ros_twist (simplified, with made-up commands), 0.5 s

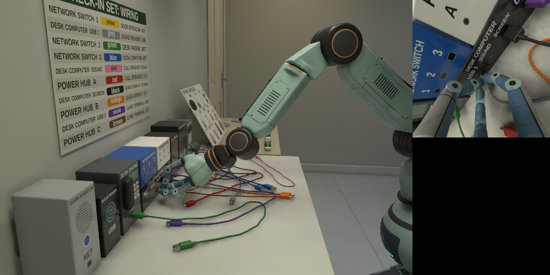R 675 163 42, 86 3 -51, -51 -1 -86, 5, tips 0 -2 144, 14 5 146, -14 5 145. Base. Camera 394 1000 381, 18 -96 -22, -98 -19 -1

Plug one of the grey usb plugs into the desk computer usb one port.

twist: {linear: {x: 0.012, y: 0.007, z: -0.009}, angular: {x: 0.00, y: -0.01, z: 0.01}}
gripper: {position: 0.000}
thumb: {thumb_x: 0.000, thumb_y: 0.000, thumb_z: 0.000}
index: {index_x: 0.000, index_y: 0.000, index_z: 0.000}
middle: {middle_x: 0.000, middle_y: 0.000, middle_z: 0.000}
cmd_vel: {linear: {x: 0.000, y: 0.000}, angular: {z: 0.000}}
